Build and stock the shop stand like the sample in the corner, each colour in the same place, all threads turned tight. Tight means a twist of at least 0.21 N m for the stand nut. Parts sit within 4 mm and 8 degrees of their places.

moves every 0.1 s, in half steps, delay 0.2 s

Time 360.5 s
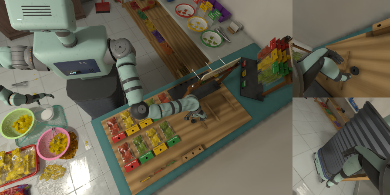C566 R326751351500600499576501565080t513490603i518589604m503590605e285642351 L591722316500600500402500522042t513488604i518434605m503433605e500663308

L499496502
hold
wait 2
L499518502
L498538499
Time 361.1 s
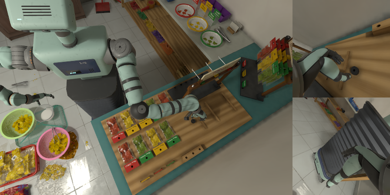C566 R326751351500600499576501565080t513490603i518589604m503590605e285642351 L591721316500600500402500522042t513488604i518434605m503433605e500663308

L498544499
L497544501t500498500i500502500m500503500
L499538502i500501500m500501500
L499528502498500499500t500494500i500504500m500502500
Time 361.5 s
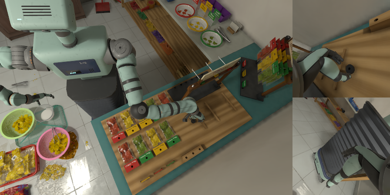C566 R326751351500600499576501565080t513490603i518589604m503590605e285642351 L590731316500600501402500522041t513487604i518434605m503434605e499669310

L499514502t500496500i500504500m500504500
Lt500496500i500504500m500505500
L502498501t500497500i500504500m500505500
Lt500497500i500504500m500505500
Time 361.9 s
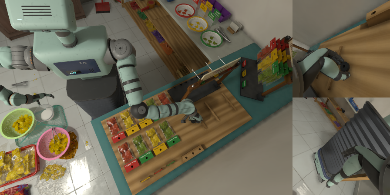C566 R326751351500600499576501565080t513490603i518589604m503590605e285642351 L590735316500600500402500522032t513483604i518438605m503438605e499672311

Lt500496500i500504500m500505500
Li500504500m500505500
Lt500501500i500499500m500505500
Lm500505500
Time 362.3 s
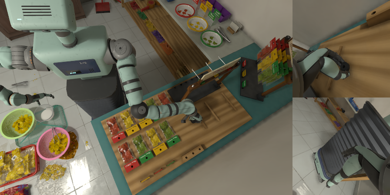C566 R326751351500600499576501565080t513490603i518589604m503590605e285642351 L590735316500600500402500522025t513481605i518442605m503444605e499672311

L499496502t500495499i500502499m500500499
L501488503t500489498i500506499m500500499
L501478503t500492499i500504500m500499500
L501470503m500501500
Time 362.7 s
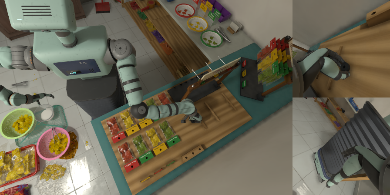C566 R326751351500600499576501565080t513490603i518589604m503590605e285642351 L590734316500600500402500522024t513480604i518442605m503444605e499672311

L501468503i500505499m500502499
L500478500t500494499m500503499
L499490502
Lt500492498i500506499m500503499
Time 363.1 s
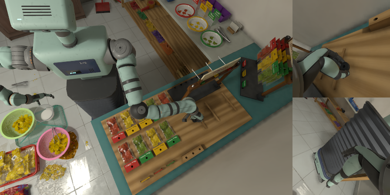C566 R326751351500600499576501565080t513490603i518589604m503590605e285642351 L590728315500600500402500522024t513479604i518442605m503444605e499668309

hold
hold
L500472500500498500500
L496444500501494498500e491458483
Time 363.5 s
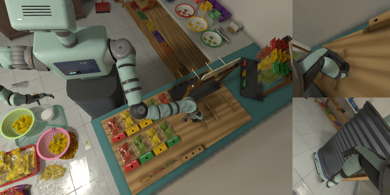C566 R326751351500600499576501565080t513490603i518589604m503590605e285642351 L590728316500600500402500521023t513479604i518442605m503445605e499668309

L480422495503486495500
L464408491508478491500
L462400495511480492500t501492498i499506498
L468396500510484499500t501491498i499507498m501503499
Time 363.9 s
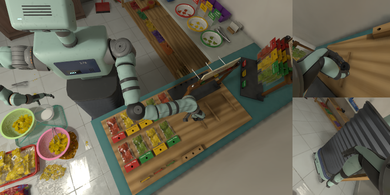C566 R327751351500600499576501565080t513490603i518589604m503590605e285642351 L586713314504600503401504512022t513479604i518443605m503445605e491658304

L473398508512488502500t501490498
L472400514513494505500
L472400521512500507500
L472400526509504508500i499507498
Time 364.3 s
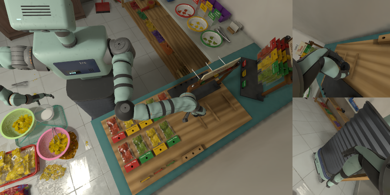C566 R326751351500600499576501565080t513490603i518589604m503590605e285642351 L579691316503599511400503504022t513478604i518443605m504445605e483644301

L472402533509508508500
L475404541509512509500
L480410553504518509500
L485418563500522509500e514414517
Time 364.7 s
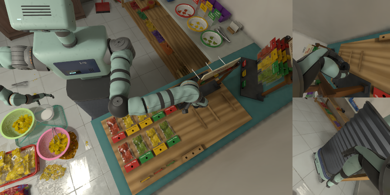C566 R326751351500600499576501565080t513490603i518589604m503590605e285642351 L572667324499598518401496511022t513479604i517443605m504445605e480631302

L492434571495526509500e529414526
L497454574487530507500
L503482568482530504500
L505504560479526500500
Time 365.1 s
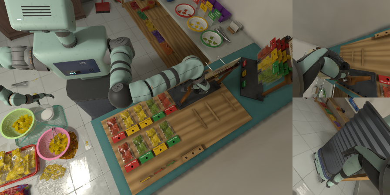C566 R326751351500600499576501565080t513490603i518589604m503590605e285641351 L570655338497599511406493532022t513479604i517443605m504445605e486612307

L505512544483520497500
L503512527488514498500
L501506514494506499500
Lt502493499i500505499m500501500
